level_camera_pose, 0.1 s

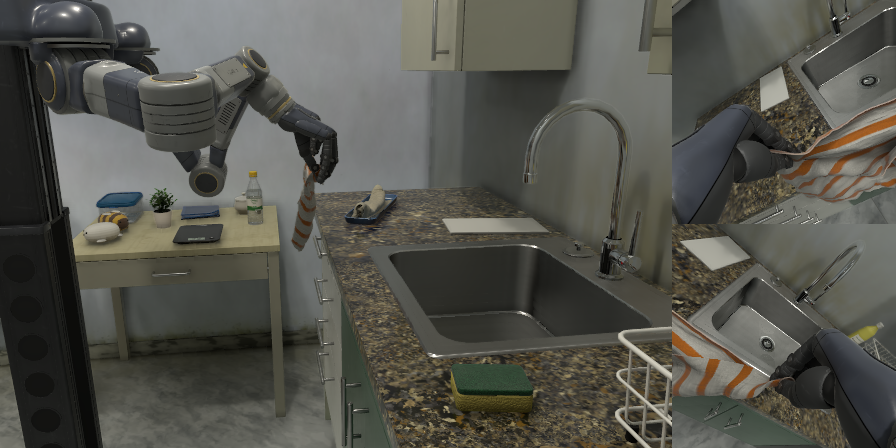R -35 201 1058, 9 100 2, 99 -9 12, 0, tips 14 47 123, 23 51 126, 2 48 125, -13 47 122, -28 49 109. L -70 200 1339, 11 99 -13, -99 9 -13, 0, tips 13 -48 124, 22 -52 126, 2 -52 127, -12 -47 122, -28 -49 109. Base. Camera 1334, 0 27 96, 100 1 0
R491550515509600502599491512000t500500500i500500500m500500500r500500500l500500500 L483550585511599487401509487000t500500500i500500500m500500500r500500500l500500500 B500500500

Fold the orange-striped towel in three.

R491551515508600501599491512000t505530483i495478490m503491495 Lt507466481i497524489m502513493
